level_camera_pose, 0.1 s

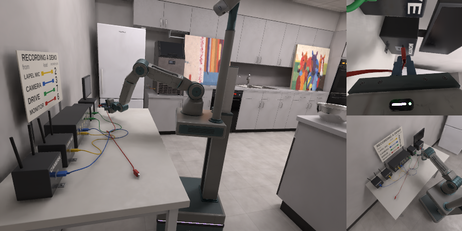R -543 387 1399, -85 14 51, -19 -98 -5, 10. Base. Camera 470, 2 29 96, 100 -8 0
R364597600415514551481402495010 B500500500

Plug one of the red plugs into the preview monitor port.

R363599606416513552481402494000
